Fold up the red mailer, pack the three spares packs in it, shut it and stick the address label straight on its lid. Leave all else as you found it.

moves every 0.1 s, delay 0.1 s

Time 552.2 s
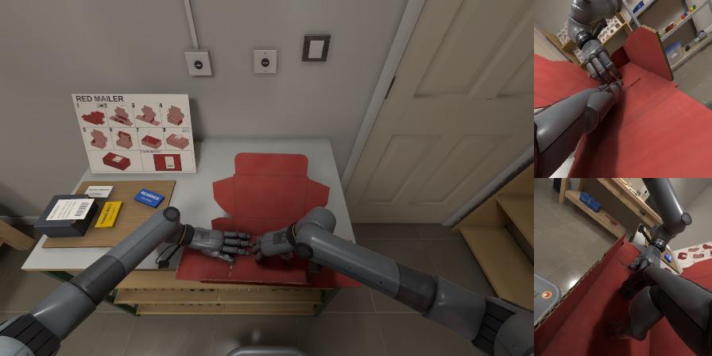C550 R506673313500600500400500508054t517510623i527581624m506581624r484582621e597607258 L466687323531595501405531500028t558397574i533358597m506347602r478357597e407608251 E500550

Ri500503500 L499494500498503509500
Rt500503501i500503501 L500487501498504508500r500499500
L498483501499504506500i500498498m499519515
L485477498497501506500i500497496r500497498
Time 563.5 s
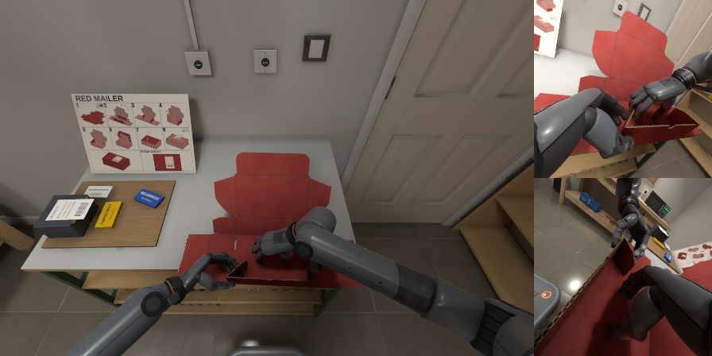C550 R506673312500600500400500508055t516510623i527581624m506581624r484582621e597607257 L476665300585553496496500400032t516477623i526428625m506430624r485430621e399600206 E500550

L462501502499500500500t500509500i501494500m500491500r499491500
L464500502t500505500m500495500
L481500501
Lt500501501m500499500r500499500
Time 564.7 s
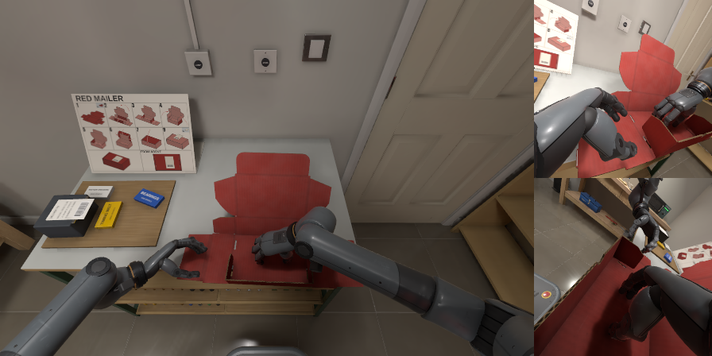C550 R506673313500600500400500508055t516510623i527581624m506581624r484582621e597607257 L450662313584554496487513402052t516487624i527419625m506419624r484419621e399601211 E500550

L498500541506504504500
L502501544505504506500e499508539
L502502542505504506500t501503500i500498500m500498500r500498500e500506539
L502501543506503505500e505506539
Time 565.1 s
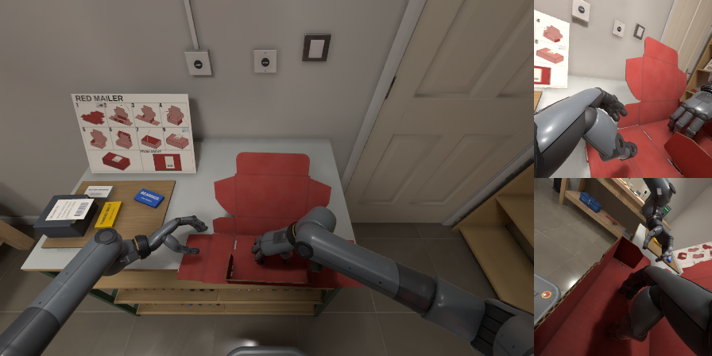C550 R506673312500600500400500508055t516510623i527581624m506581624r484582621e597607257 L451662329580559495480519404053t516488624i527419625m506418624r484418621e399605227 E500550

L504503542505503505500t500504500i500496500m500496500r500496500
L507505542505503505500t500503500i500496500r500496500
L509507540505503505500
L512509537505503505500
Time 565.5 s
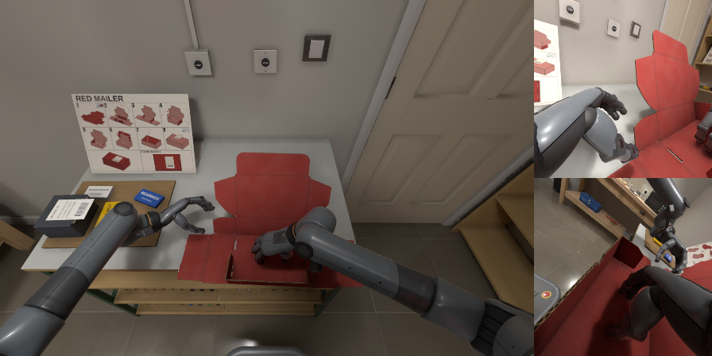C550 R506673312500600500400500508055t516510623i527581624m506581624r484582621e597607257 L453664347576565496474525407061t517492624i527414625m506415624r484414621e405608244 E500550

L518510528504503504500
L528513515503503503500
L529513501502502503500
L517507490502501503500
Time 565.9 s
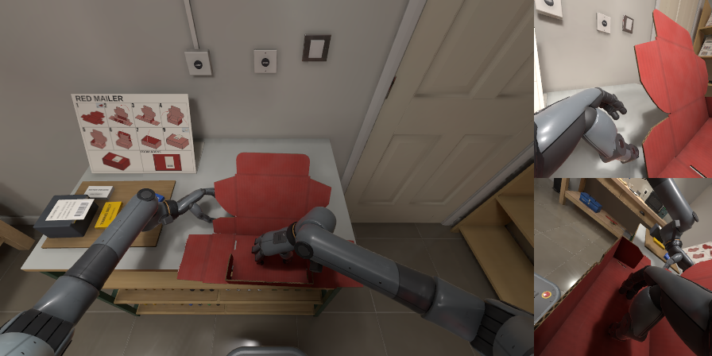C550 R506673312500600500400500508055t516510623i527581624m506581624r484582621e596607256 L464669353573569496468529410061t517492624i527414625m506415624r484414621e412610253 E500550

L505501484502501502500t500502500i500498500m500498501r500498500
L500500481501501501500
L500499480t500504500i500497500m500497500r500497500e489499481
L502498478499499499500e489498478
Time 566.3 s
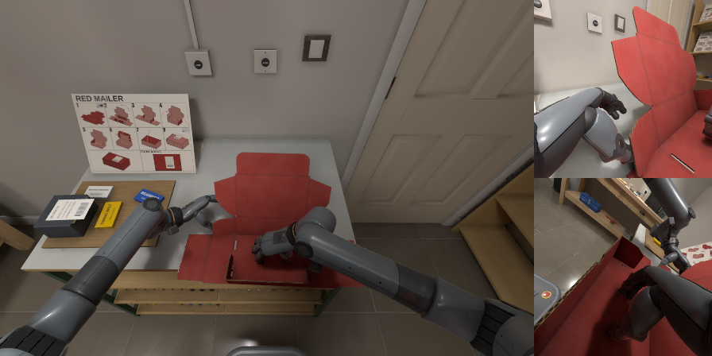C550 R506673312500600500400500508055t516510623i527581624m506581624r484582621e597607257 L465669346571570496466529411065t517493624i527412625m506412625r484412621e408611246 E500550

L504497478497497497500t500504499i500499500r500499500e491499477
L505498484495496495500
L506498490494496494500t501503499
L507498492494495494500
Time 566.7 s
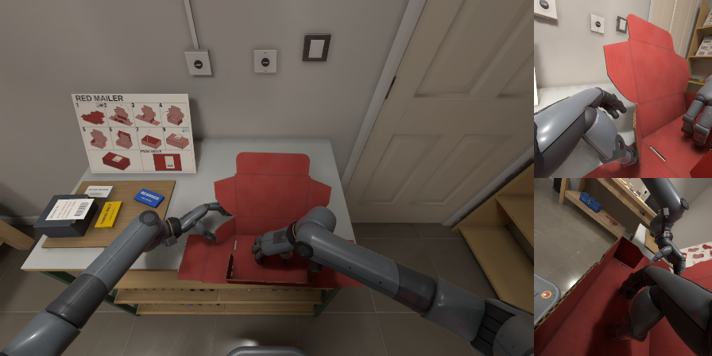C550 R506673313500600500400500508055t516510623i527581624m506581624r484582621e597607257 L467667338576565496473526407069t516496623i527411625m506411625r484411621e406610238 E500550

L508498492493495494500t501502500
L509498495493495494500
L510499498494495495500
L511499499493496495500t501500501
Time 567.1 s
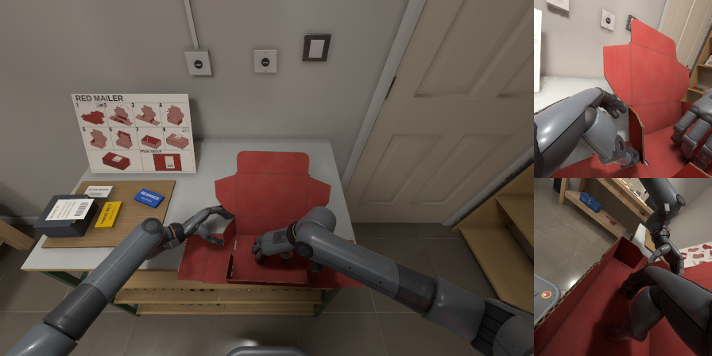C550 R506673313500600500400500508055t516510623i527581624m506581624r484582621e597607257 L471666335581559496482519403070t516497623i527411625m506411625r484411621e406611234 E500550

L511499499493496494500t501497501i500501500r500503500
L510499500495496495500t501489501i500505500m500503500r501506500
L511499499495497496500t502479499i499510500m500505500
L511499499495498496500t503469496i499516499m500508499
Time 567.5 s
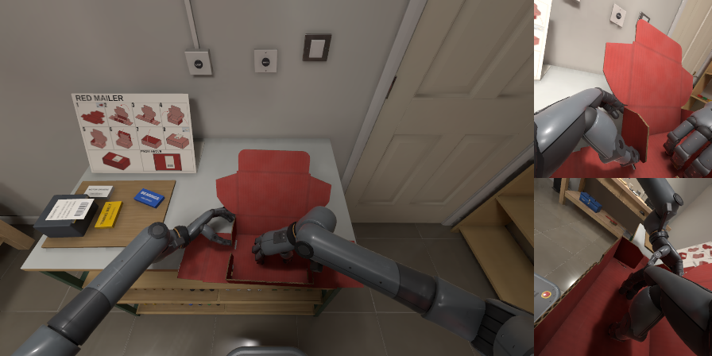C550 R507673313500600500400500508055t516509623i527580624m506581623r484582621e597607256 L475666334586551496489510401060t514490624i527413625m506415624r484416621e407611234 E500550

L510499500496498496500t504468495i499517499m500507499
L510499500496498496500t505471494i498520498m500510499r500502500
L507501500496498498500t502487497i499513498m500512499r501507500
L504501500498499499500t500499500i499508499r501513500
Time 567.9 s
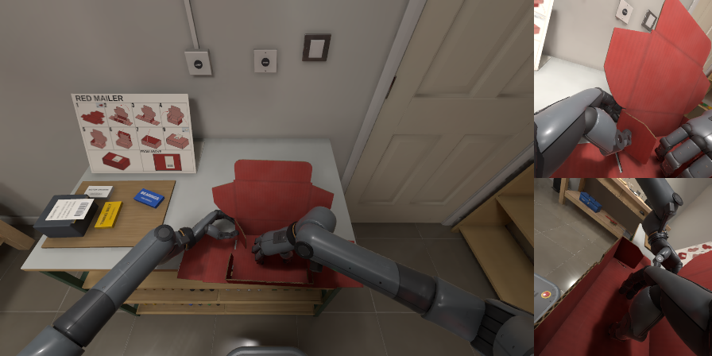C550 R506673313500600500400500508055t516509623i527581624m506581624r484582621e597607256 L479665334588547496493505400018t518462619i526430623m506426623r484419621e407611234 E500550

Lt499505502i500504500m500505500r501514500
Lt499507503i500501501m500502501r501511500
Lt500507502i500499501
Lt500503501r500502500
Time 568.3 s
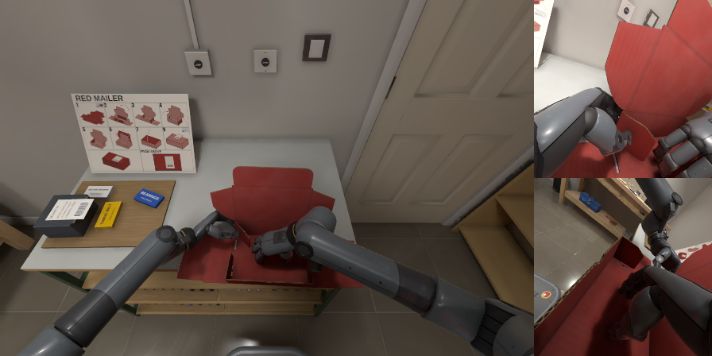C550 R506673313500600500400500508055t516509623i527581624m506581624r484582621e597607257 L479665334588547496493505400021t517469622i525432624m506431624r486434621e407612234 E500550

L502501501499500499500t500498499i500501499r500498500
L504501501498499499500t500495498m500500499r500497500
L505501502498499499500t500497498i500500499m500499499r500496500
L504500502498499499500t501497499i500501500r500498500
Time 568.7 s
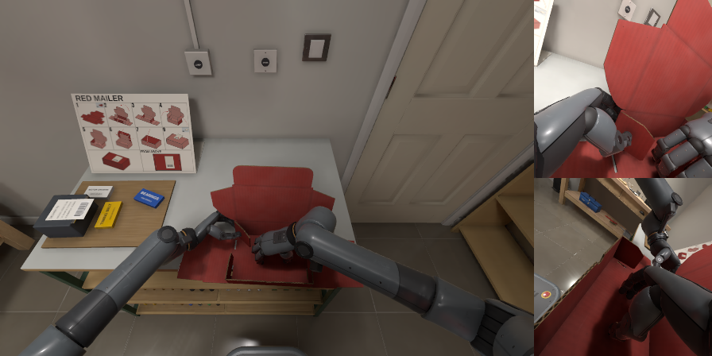C550 R506673313500600500400500508055t516509623i527581624m506581624r484582621e597607257 L480666334589546496494503400020t516467621i526431623m506431623r485431621e408612234 E500550

L505500502498499498500t501499500i500501500r500498500
L505500501498499498500t501500500i500499500m500499500
L505501501498499499500i500499500m500501500
L504501502498499499500t500509503i500497501m500500502r500501500
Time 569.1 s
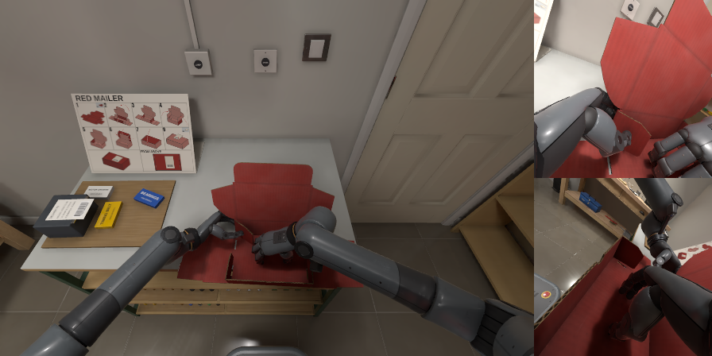C550 R506673313500600500400500508055t516509623i527581624m506581624r484582621e597607257 L482665334590543496495500400021t517467620i526430624m506430623r485429621e408612235 E500550

L503501502t500506503i500499501m500498502r500503500
L502501502t500498501i500503500m500499501
L502501503t501488498i499507499m500502499
Lt501490497i500505499m500502499
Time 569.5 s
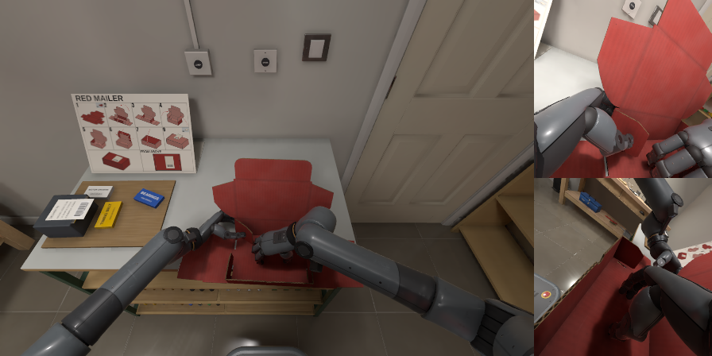C550 R506673313500600500400500508055t516509623i527581624m506581624r484582621e597607257 L483665335590543496496499400023t517469623i526431624m506430624r486432621e409612235 E500550

L501500502t501492498i500505499
L502501502t500494499i499507499m500503500r500503500
L502501503
Lt500495499i500506499m500503500r500503500
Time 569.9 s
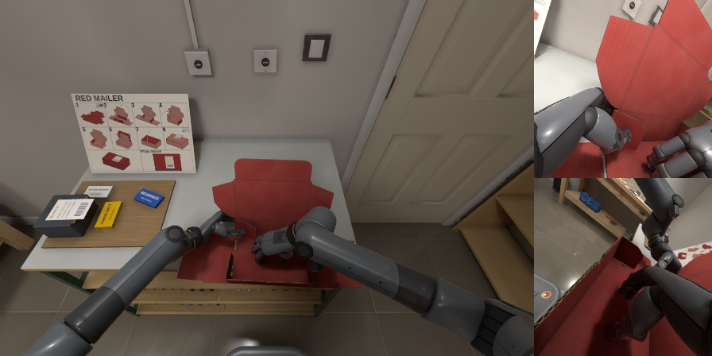C550 R506673313500600500400500508055t516509623i527581624m506581624r484582621e597607256 L483666336590543496496499400011t517462621i525436624m506433624r486435621e409612236 E500550

L501500501t501495498i500505499m500503499r500503500
Li500505499m500503499r500503500
Lt500497499
Lt500498500m500501500r500502500
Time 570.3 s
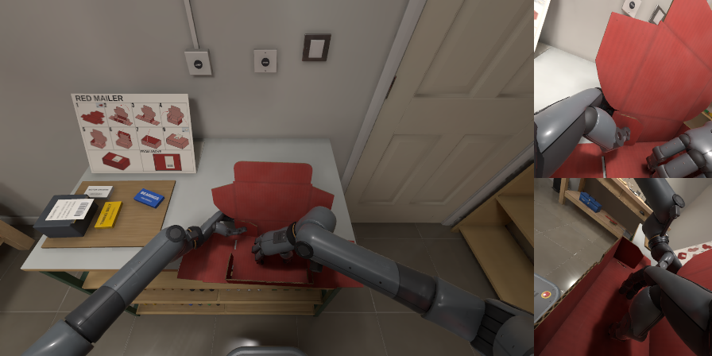C550 R506673313500600500400500508055t516509623i527581624m506581624r484582621e597607256 L483665336590543496496499400007t517460620i525438623m506436623r486438621e409612236 E500550

hold
Lt500498500i500502500
Lr500501500
Lt500499500
L499501500t500499500i500501500
L497501500t500500499i500500499r500499500
L496501499t500501500i500499500m500499500r500498500
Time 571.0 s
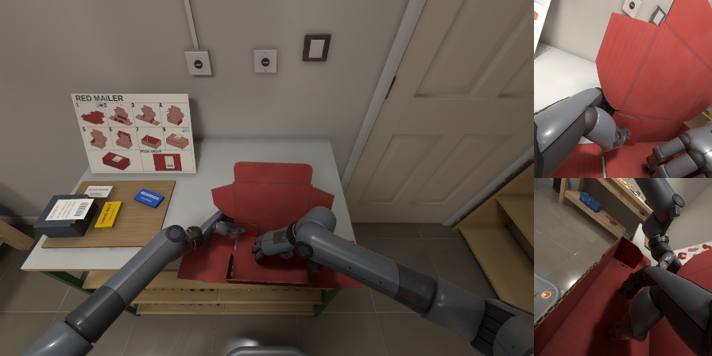C550 R506673313500600500400500508055t516509623i527581624m506581624r484582621e597607256 L483665336590543496496499400007t517460621i525437624m506437623r486440621e409612236 E500550

L496501499t500499500i500501500m500501500r500499500
L496501499t500501500i500501500m500499500r500499500
L495501500t500502500i500500499m500496500r500497500
L494500501t500514501i501493500m500491501r499491500
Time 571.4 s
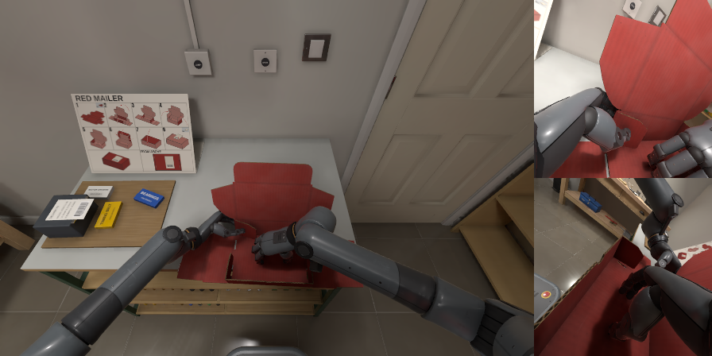C550 R506673313500600500400500508055t516510623i527581624m506582624r484582621e596607257 L481666335590543496496499400012t517463622i525434624m506435623r486437621e408612235 E500550

L493500501t500511501i500497500m500496501r499494500
L493500502t500516501i501492500m500493501r499492500
L493501502t500512501i500496500m500497501r500496500
L492501502t500514500i501492500m500493500r499493500
